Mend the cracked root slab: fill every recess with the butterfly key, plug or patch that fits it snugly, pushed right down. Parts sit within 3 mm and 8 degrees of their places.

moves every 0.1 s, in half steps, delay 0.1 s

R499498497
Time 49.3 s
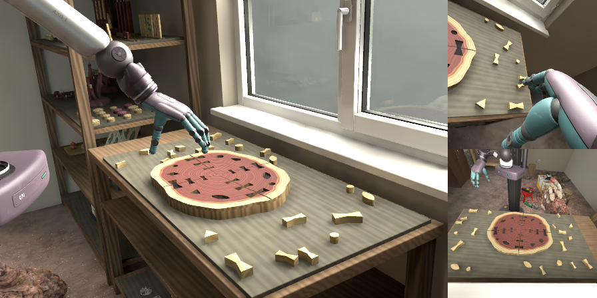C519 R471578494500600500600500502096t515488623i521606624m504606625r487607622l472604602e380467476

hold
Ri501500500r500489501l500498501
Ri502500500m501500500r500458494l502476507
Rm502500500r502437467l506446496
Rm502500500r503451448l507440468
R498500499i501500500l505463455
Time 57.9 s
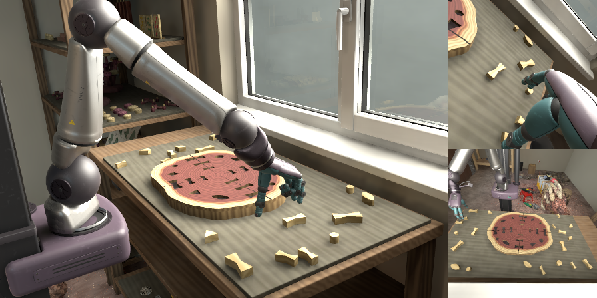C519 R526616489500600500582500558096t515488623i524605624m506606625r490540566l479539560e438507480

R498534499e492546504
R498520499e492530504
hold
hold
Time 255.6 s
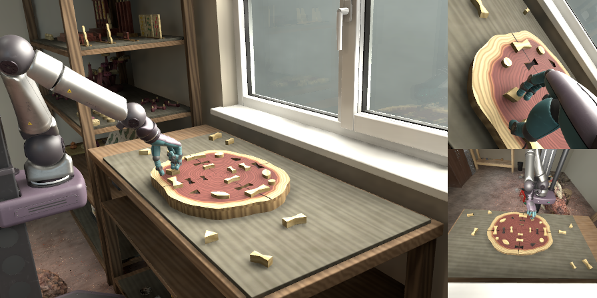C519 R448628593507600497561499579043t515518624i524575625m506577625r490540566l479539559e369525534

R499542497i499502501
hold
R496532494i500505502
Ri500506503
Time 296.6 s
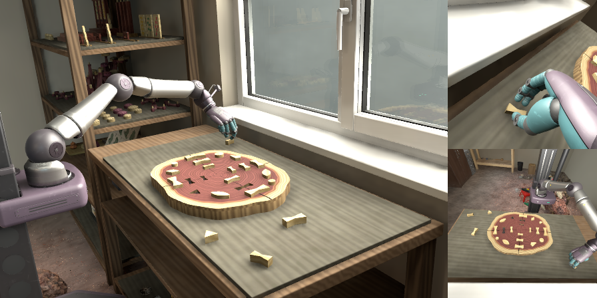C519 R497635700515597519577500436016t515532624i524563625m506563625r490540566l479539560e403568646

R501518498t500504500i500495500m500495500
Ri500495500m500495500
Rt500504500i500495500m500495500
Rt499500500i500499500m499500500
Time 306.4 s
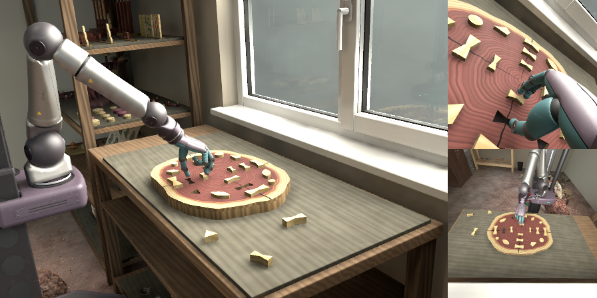C519 R471627583501600501593499536047t515519624i523582627m507581628r490540566l478539559e381519554

R523494394500516500500
R525498375500518500500m500497499
R526500367500520500500i500499500
R525500364498520499500
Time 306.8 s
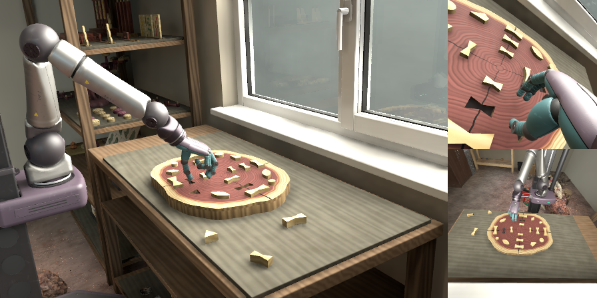C519 R475626568500600501596500528041t515519624i524575625m506575626r490540566l478539559e380520550

R523500364498520499500
R521500363498520499500
R519500362500520500500
R517500362500520500500
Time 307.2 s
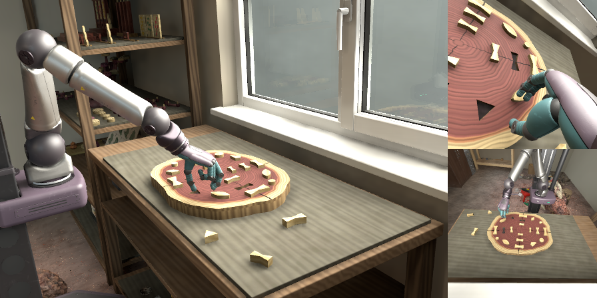C519 R479626546500600500599500517040t515519624i524574625m506575625r490540566l478539559e381523542

R515498361500522500500
R512500364500522500500
R509504372500520500500
R509510386498518499500
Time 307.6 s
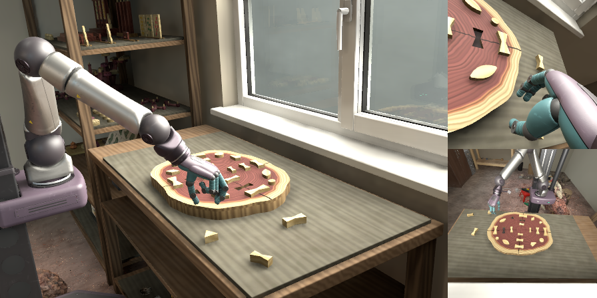C519 R483626523500600501600500505040t515519624i524574625m506575625r490540566l478539559e382528535

R504518404498514499500
R504524429498510499500
R500528453500508500500
R500526475
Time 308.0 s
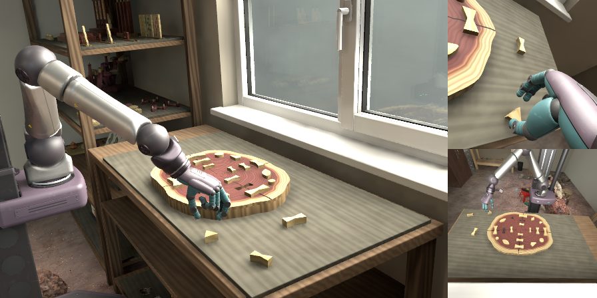C519 R484629505500600501600500496040t515519624i524574625m506575625r490540566l478539559e385533528

R500520489
R499514496
hold
hold
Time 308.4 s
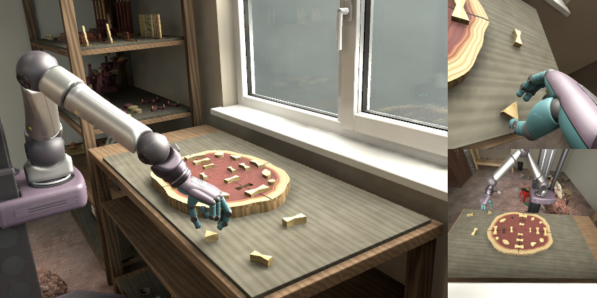C519 R484632503500600501600500495040t515519624i524574625m506575625r490540566l478539559e386535527

hold
hold
R499508504t500504500i500495500m500495500
R499518504
R499528504t500504500i500495500m500495500
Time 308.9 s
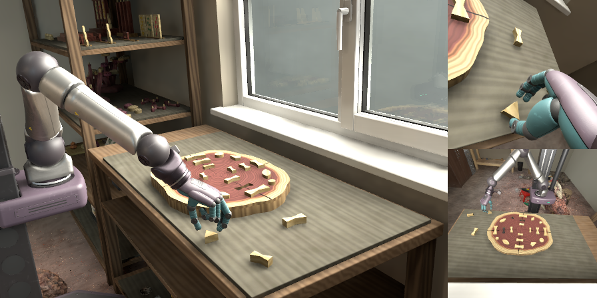C519 R484634503500600501600500495034t515522624i524571625m506571625r490540566l479539559e386535526

R499530502498500499500t500504500i500495500m500495500
R497526501t500504500i500495500m500495500
R497518501t500504500i500495500m500495500
Rt500504500i500495500m500495500
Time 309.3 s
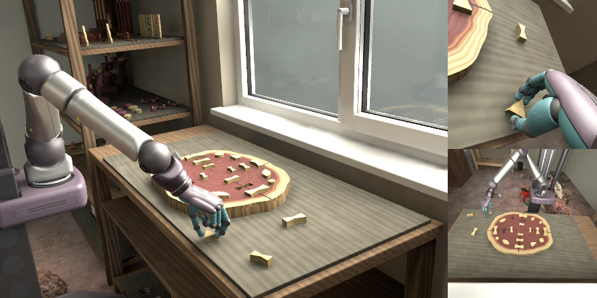C519 R484638503500600500600500495024t516526624i524565625m506566625r490540566l478539559e387537525

Rt499504500i500495500m500495500
Rt499500500i500495500m500497500
Ri500494500m500500499
Ri499494500
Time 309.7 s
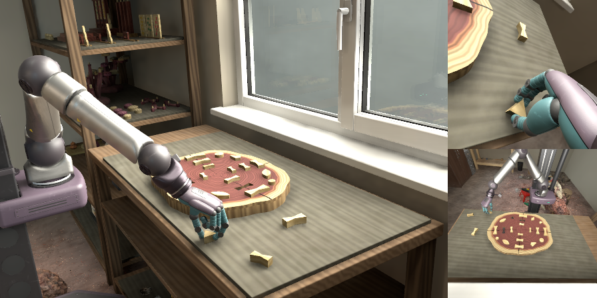C519 R484639503500600500600500495019t515527625i524561626m506562626r490540566l478539559e388537525

Ri499493500m500501500
Ri499492499
Rt501507498i499496498m500498499
R500500500t502516496i498494497m500494497r500500498l500501498
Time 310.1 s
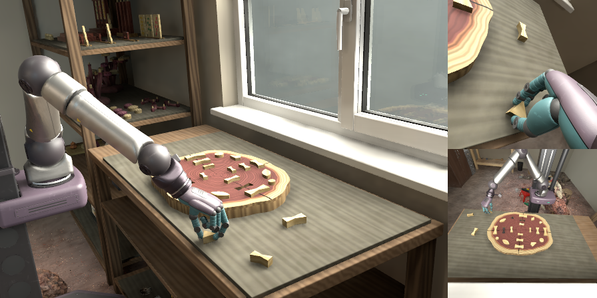C519 R484639503500600500600500495018t514526625i524555626m506562625r490540566l478539559e388537525

Rt503523493i498492496m499490496r500500497l501500497
Rt503520495m500491497r500500497l501501497
Rt502514496m500493497r500500497l501501498
Rr500500497l501500498
